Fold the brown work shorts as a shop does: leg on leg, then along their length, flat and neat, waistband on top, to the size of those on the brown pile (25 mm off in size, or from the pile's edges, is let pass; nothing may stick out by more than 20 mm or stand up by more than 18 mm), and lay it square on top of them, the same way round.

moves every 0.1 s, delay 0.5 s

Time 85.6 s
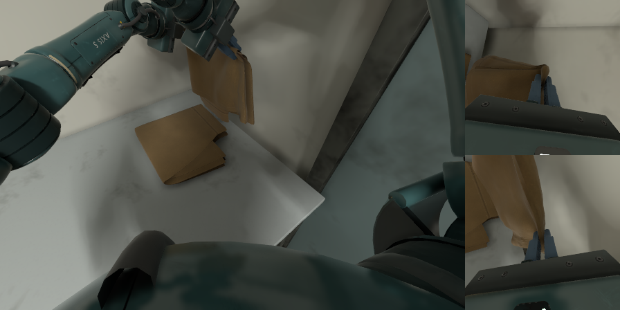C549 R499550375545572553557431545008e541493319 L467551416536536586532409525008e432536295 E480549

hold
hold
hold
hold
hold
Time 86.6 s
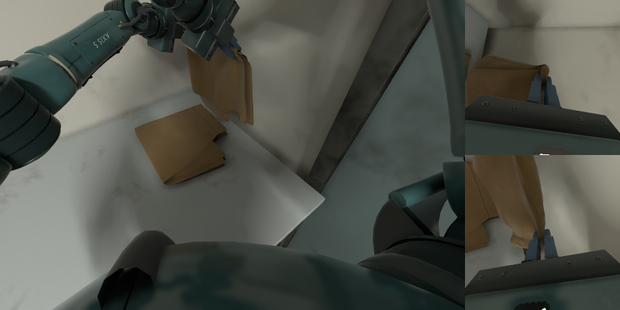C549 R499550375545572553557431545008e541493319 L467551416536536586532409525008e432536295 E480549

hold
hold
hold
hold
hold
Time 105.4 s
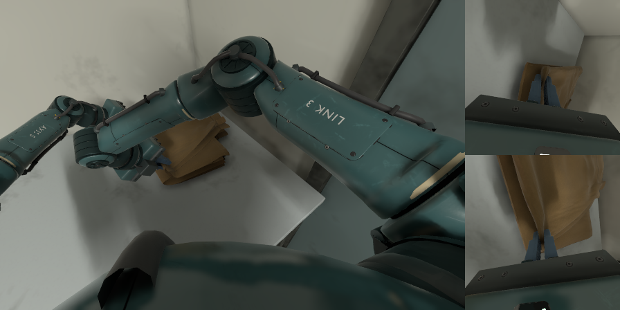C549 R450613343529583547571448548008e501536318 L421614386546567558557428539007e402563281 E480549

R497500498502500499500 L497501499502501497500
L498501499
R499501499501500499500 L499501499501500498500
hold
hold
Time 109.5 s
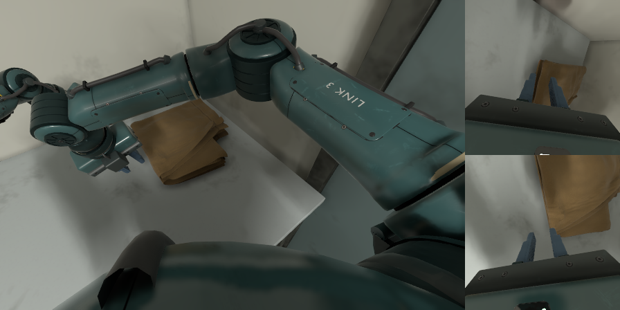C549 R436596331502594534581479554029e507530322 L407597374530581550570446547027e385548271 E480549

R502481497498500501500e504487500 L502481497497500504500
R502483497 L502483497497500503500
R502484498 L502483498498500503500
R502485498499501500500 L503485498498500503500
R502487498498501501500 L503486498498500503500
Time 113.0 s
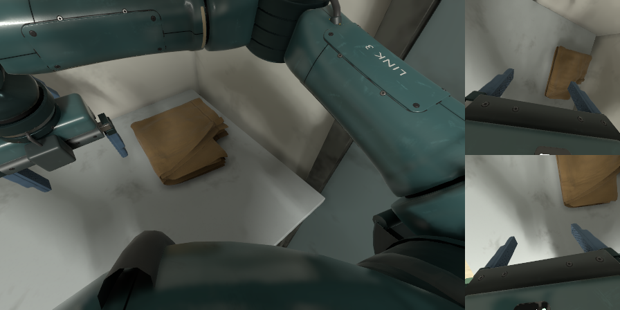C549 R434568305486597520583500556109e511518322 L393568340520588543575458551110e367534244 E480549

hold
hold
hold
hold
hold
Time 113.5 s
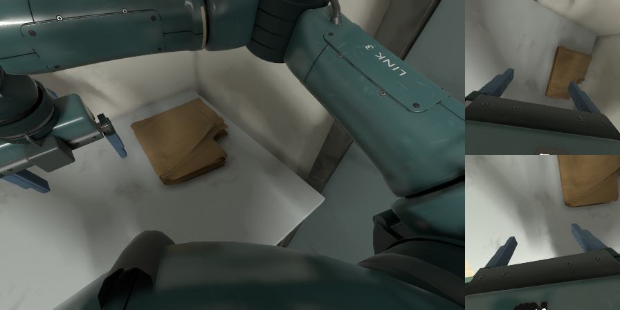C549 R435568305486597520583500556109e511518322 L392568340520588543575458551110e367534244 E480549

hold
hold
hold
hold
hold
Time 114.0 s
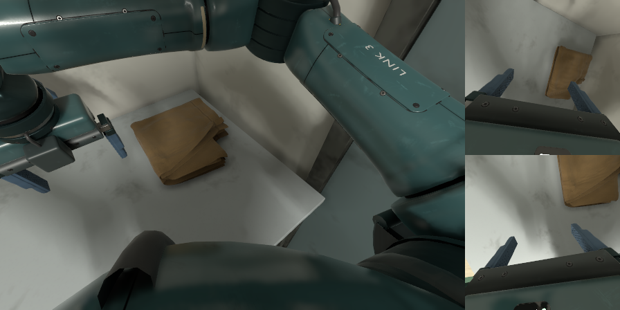C549 R435568305486597520583500556109e511518322 L392568340520588543575458551110e367533244 E480549

done
